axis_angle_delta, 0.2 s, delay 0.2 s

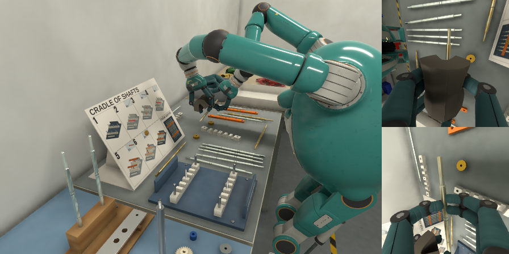R 483 -102 125, 60 6 -79, -80 0 -61, 2, tips 0 -11 128, 12 8 130, -12 8 130. L 484 12 155, -40 0 -92, 92 0 -40, 25, tips 0 23 146, 12 -20 147, -12 -20 147. Base. Camera 164 975 554, 33 -84 -43, -93 -38 1

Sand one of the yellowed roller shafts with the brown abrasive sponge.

right position: 0.0 0.1 0.0; rotation: 0.07 0.00 -1.00 1.4; gripper: 0.0; thumb: 0.0 1.6 -1.2; index: 0.0 -1.3 -0.7; middle: 0.0 -1.6 -1.2
left position: -1.6 0.1 -3.3; gripper: 2.1; thumb: 0.0 -0.3 0.0; index: 0.0 0.2 0.0; middle: 0.0 0.2 -0.1
base: 0.0 0.0 0.0
